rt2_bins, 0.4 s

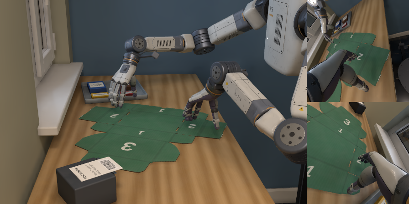R 625 -204 48, -2 -4 -100, 53 85 -4, 96, tips 15 -12 123, 21 106 124, 4 106 125, -13 107 122, -28 104 102. L 361 40 48, -2 4 -100, -53 85 4, 96, tips 15 12 123, 21 -106 124, 4 -106 125, -13 -107 122, -28 -104 102. Base. Camera 620 1270 579, -6 -94 -35, -100 7 0

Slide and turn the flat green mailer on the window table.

0 133 128 107 127 130 128 0 128 128 128 128 128 128 128 128 128 128 128 128 128 128 128 133 128 107 128 128 128 0 128 128 128 128 128 128 128 128 128 128 128 128 128 128 128 128 128 128
